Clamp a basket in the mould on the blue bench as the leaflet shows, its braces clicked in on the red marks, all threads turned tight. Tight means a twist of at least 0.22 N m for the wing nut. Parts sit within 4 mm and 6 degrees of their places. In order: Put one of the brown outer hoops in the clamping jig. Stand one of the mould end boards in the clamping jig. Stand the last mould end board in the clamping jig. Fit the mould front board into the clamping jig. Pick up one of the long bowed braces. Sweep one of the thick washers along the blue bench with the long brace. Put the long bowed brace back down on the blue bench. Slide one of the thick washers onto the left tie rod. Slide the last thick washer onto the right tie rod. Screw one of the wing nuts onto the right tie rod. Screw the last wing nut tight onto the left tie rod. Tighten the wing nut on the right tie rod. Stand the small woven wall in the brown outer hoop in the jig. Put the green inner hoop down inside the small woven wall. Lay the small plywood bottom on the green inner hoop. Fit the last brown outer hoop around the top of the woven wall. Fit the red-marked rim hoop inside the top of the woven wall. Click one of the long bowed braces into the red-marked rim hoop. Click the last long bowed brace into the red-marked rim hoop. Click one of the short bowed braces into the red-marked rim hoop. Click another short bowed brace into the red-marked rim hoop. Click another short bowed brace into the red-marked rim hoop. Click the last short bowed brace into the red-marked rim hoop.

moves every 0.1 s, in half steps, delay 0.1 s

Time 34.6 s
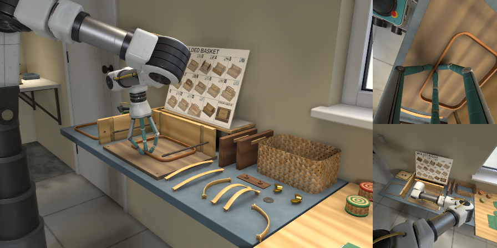C516 R460613542508599506575490565016t500486698i512509699m489509699e487518455

Rt500489502
Rt500492502
hold
Rt500494502
Rt500495502
hold
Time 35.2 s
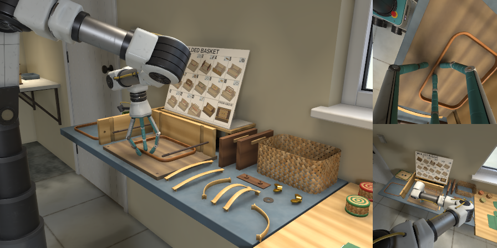C516 R460613542508599506575490565034t500473699i519511699m482511699e487518455

Rt500496502
Rt500496502
Rt500497502
Rt500497502
R497492500t500489501i506503500m493504500
R500464500t500487501i507503500
R512432495t500487500
R536406486500496500500t500500499
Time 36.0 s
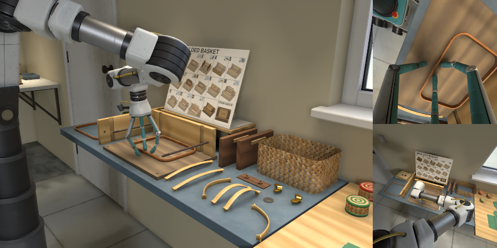C516 R460611542508600505575491565046t500465701i523513699m477514699e487518455

R560402474499488501500t500507499
R579412459496470501500t500509499
R592426450494456500500
R601440442494446500500e497434422
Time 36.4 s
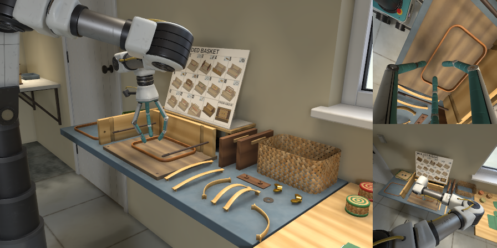C516 R469596538507600506571491570047t500468700i526514699m475515699e489508448

R607452442494442500500
R612462445494442500500
R616470453494442500500
R621474461494442500500
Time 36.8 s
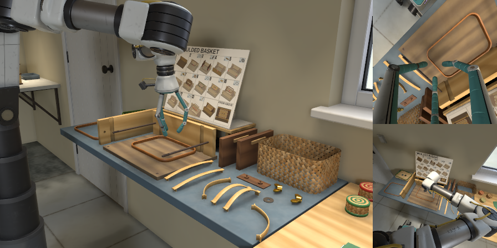C516 R485588530506600505548493587046t500470699i526514699m475515699e488498435

R625478472494442500500
R629480482494444500500
R628482490494446500500
R628484499496446498500
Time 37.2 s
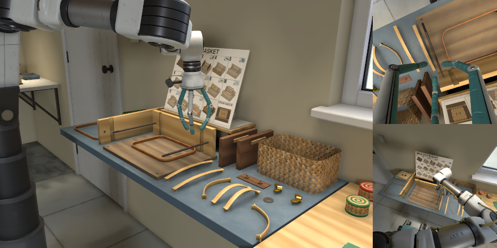C516 R509584523503600503512496599046t500470699i526514699m475515699e488495432

R630486507497446500500e514496552
R628490514497446500500e516494566
R628494520497446500500
R626496527496446498500
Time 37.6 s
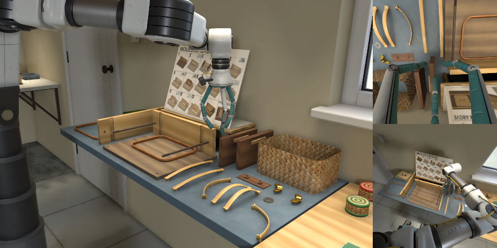C516 R531582523501600502481498598046t500470699i526514699m475515699e490494440

R622502531496444498500
R613512536497440500500
R600520537499440499500
R567518526499456499500
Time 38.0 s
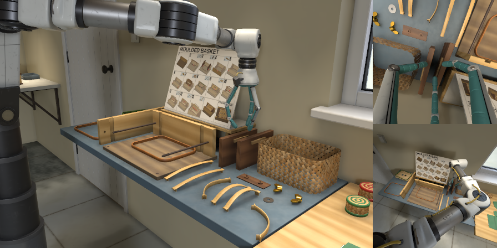C516 R553583528500600501450499587046t500470699i526514699m475515699e492496459

R532508512
hold
R499496496500498497500
hold
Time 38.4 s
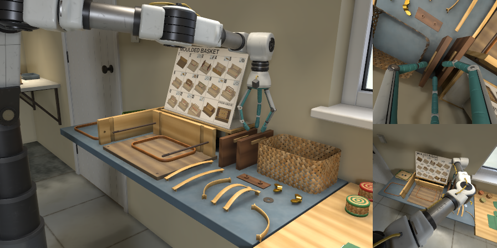C516 R562585532500600500434500575046t500470699i526514699m475515699e491498472

hold
hold
R494496500
R494498500
